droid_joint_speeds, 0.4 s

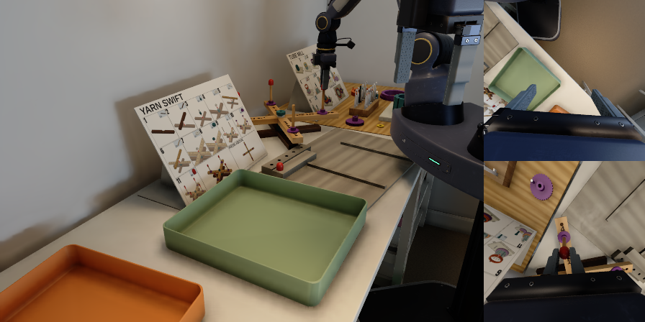R joints 59 13 -2 107 -13 44 -47, 233 -545 182, 1 0 -100, 10 100 0, 20. L joints 3 8 0 87 -20 84 -1, 419 325 404, 0 0 -100, 0 100 0, 110. Torso joints 594. Base. Camera 749 803 540, -13 -90 -42, -99 16 -3

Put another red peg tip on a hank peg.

[0.13, 0.07, 0.14, 0.01, -0.07, -0.08, 0.06, 1.00, 0.00, 0.00, 0.00, 0.00, 0.00, 0.00, 0.00, 0.00, 0.001, 0.000, 0.000, 0.000]
